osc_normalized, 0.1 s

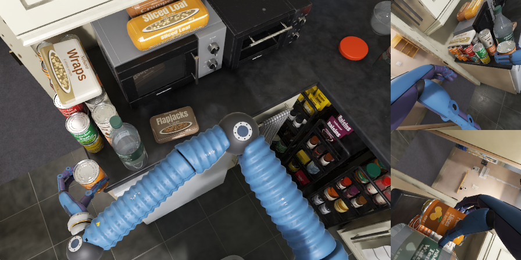R 678 214 1074, 65 -64 -41, 70 71 0, 75, tips 14 0 145, 23 90 142, 6 90 142, -11 90 138. L 700 497 1266, 0 -1 -100, -87 50 0, 116, tips 15 27 139, 23 -111 142, 6 -111 142, -10 -112 137. Camera 304 64 1977, 36 -20 -91, -48 -88 0

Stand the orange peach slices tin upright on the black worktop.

[-0.086, -0.071, 0.094, 0.000, 0.000, 0.000, -0.04, 0.000, 0.000, 0.000, 0.000, 0.000, 0.000, 0.000, 0.000, 0.000, 0.000, 0.000, 0.000, 0.000, 0.000, 0.000, 0.000, 0.000, 0.000, -1.00, 0.000, 0.000, 0.000, 0.000, 0.000, 0.000, 0.000, 0.000, 0.000, 0.000, 0.000, 0.000]
